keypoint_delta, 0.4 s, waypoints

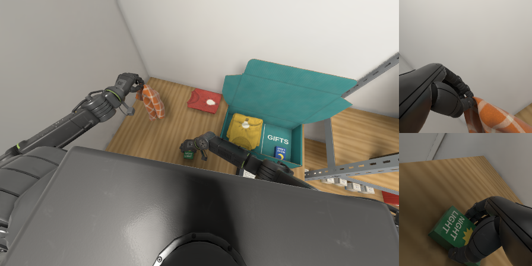R -59 754 217, 0 100 0, -100 0 9, 50, tips 13 9 105, 18 71 105, 3 72 105, -11 72 102, -23 68 92. L -247 432 414, 19 78 59, -24 62 -75, 0, tips 13 -37 102, 18 -47 105, 3 -45 104, -11 -42 102, -23 -44 92. Base. Camera 1575, 0 91 41, 100 0 0

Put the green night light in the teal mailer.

R500494500486500501515500499t501517498i500487499m500495500r500499500l500500500 L500500500t502486493i499510497m501502499r500499500l500500500 B500500500
